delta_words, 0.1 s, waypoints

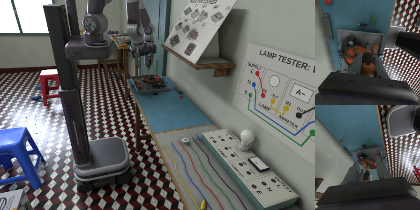R -70 334 1105, 18 90 40, -96 25 -12, 48. L -45 390 1311, -1 100 1, -98 0 -22, 33. Base. Camera 603, 2 49 87, 100 -5 0

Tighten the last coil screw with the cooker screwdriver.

R right 0 tipnear 1 L down 4 cw 30 close 10 B500501500
